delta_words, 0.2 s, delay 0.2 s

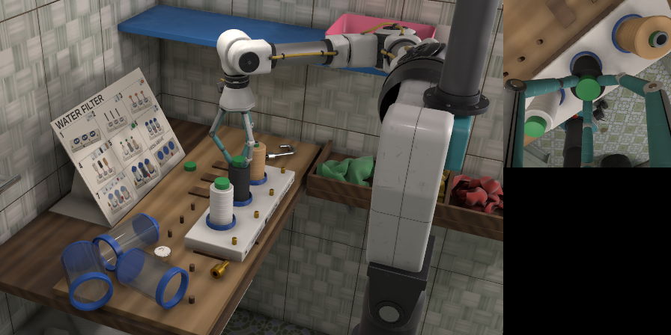R 1 756 1354, 5 100 -2, 100 -5 3, 30, tips 0 -19 198, 18 12 199, -19 12 199. Base. Camera 1702, 2 50 87, 100 -5 0

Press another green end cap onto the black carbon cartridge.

R down 1 tipaway 0 open 6t500497500i503502500m497502500 B500500500
